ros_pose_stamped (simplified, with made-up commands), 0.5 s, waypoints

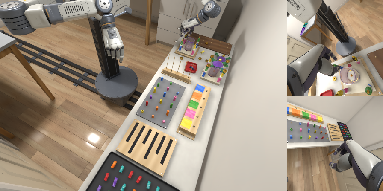R 486 -194 1009, 0 1 -100, 97 -26 0, 17, tips 15 24 125, 15 69 126, 6 43 74, -10 40 66, -22 39 60. L 457 326 920, -1 0 -100, 83 56 -1, 11, tips 15 -28 124, 15 -66 125, 6 -43 72, -10 -40 66, -21 -39 59. Base. Camera 1014 -471 1517, -44 38 -81, 61 79 4
right_pose: {position: {x: 0.4856, y: -0.1941, z: 1.0095}, orientation: {x: -0.793, y: -0.609, z: -0.002, w: 0.002}}
right_gripper: {position: 0.0175}
right_thumb: {thumb_x: 0.0152, thumb_y: 0.0239, thumb_z: 0.1247}
right_index: {index_x: 0.0152, index_y: 0.0693, index_z: 0.1255}
right_middle: {middle_x: 0.0065, middle_y: 0.0435, middle_z: 0.0743}
right_ring: {ring_x: -0.0096, ring_y: 0.0405, ring_z: 0.0658}
right_little: {little_x: -0.0217, little_y: 0.0393, little_z: 0.0598}
left_pose: {position: {x: 0.4574, y: 0.3262, z: 0.9199}, orientation: {x: -0.467, y: -0.884, z: 0.002, w: 0.004}}
left_gripper: {position: 0.0114}
left_thumb: {thumb_x: 0.0145, thumb_y: -0.0281, thumb_z: 0.1241}
left_index: {index_x: 0.0151, index_y: -0.0663, index_z: 0.1253}
left_middle: {middle_x: 0.0065, middle_y: -0.0427, middle_z: 0.0719}
left_ring: {ring_x: -0.0096, ring_y: -0.0400, ring_z: 0.0659}
left_little: {little_x: -0.0211, little_y: -0.0386, little_z: 0.0586}
base: {forward: 0.0000, left: 0.0000, turn_left: 0.000}

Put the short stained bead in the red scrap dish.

right_pose: {position: {x: 0.4851, y: -0.1934, z: 1.0098}, orientation: {x: -0.793, y: -0.609, z: -0.002, w: 0.001}}
right_gripper: {position: 0.0177}
right_thumb: {thumb_x: 0.0153, thumb_y: 0.0240, thumb_z: 0.1248}
right_index: {index_x: 0.0151, index_y: 0.0689, index_z: 0.1255}
right_middle: {middle_x: 0.0063, middle_y: 0.0432, middle_z: 0.0739}
right_ring: {ring_x: -0.0096, ring_y: 0.0406, ring_z: 0.0658}
right_little: {little_x: -0.0215, little_y: 0.0391, little_z: 0.0591}
left_pose: {position: {x: 0.4291, y: 0.3838, z: 0.9063}, orientation: {x: -0.403, y: -0.915, z: 0.000, w: -0.001}}
left_gripper: {position: 0.0119}
left_thumb: {thumb_x: 0.0146, thumb_y: -0.0284, thumb_z: 0.1241}
left_index: {index_x: 0.0147, index_y: -0.0650, index_z: 0.1252}
left_middle: {middle_x: 0.0063, middle_y: -0.0437, middle_z: 0.0745}
left_ring: {ring_x: -0.0096, ring_y: -0.0400, ring_z: 0.0661}
left_little: {little_x: -0.0210, little_y: -0.0394, little_z: 0.0592}
base: {forward: 0.0001, left: 0.0000, turn_left: 0.000}
